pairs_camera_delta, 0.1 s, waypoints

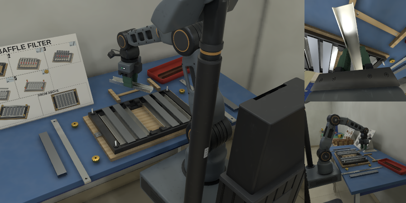R -90 -81 1336, -1 83 56, 45 -49 74, 29. Base. Camera 766, 1 -83 -56

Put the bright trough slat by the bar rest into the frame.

position x=+22 y=+46 z=-65 rotation rx=-0.7 ry=+25.0 rz=+16.2 grip=-29 | base forward=+0 left=+0 turn_left=+0.0
